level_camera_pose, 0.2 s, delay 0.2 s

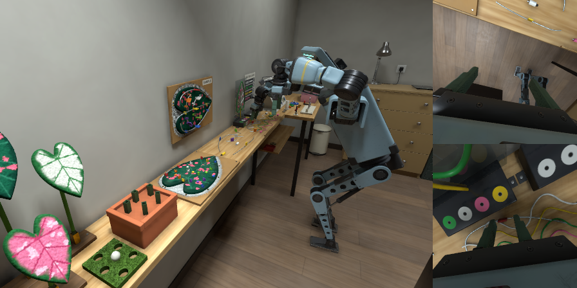R 285 525 1675, -18 97 18, 68 -1 73, 38. L 304 309 1129, 0 100 0, 41 0 91, 110. Base. Camera 1390, 0 41 91, 100 0 0
R571631669482597518568499573038 L576577532500600500541500591110 B500500500

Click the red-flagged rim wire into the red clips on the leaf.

R571632668481597518568500573038
